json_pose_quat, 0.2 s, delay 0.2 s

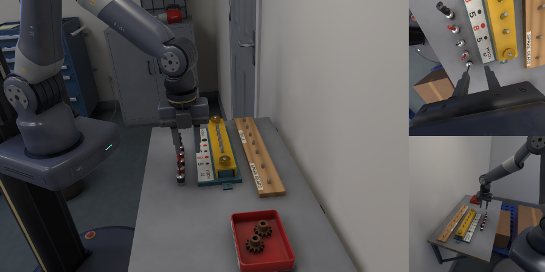R 481 56 109, 0 0 -100, 87 48 0, 37. Base. Camera 815 -479 502, -41 76 -50, 90 44 -7
{"arm": {"position": [0.481, 0.056, 0.109], "rotation": [0.000, -0.507, -0.862, 0.000], "gripper": 0.037}, "base": [0.000, 0.000, 0.000]}

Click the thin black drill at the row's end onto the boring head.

{"arm": {"position": [0.459, 0.041, 0.096], "rotation": [0.001, -0.502, -0.865, 0.004]}}
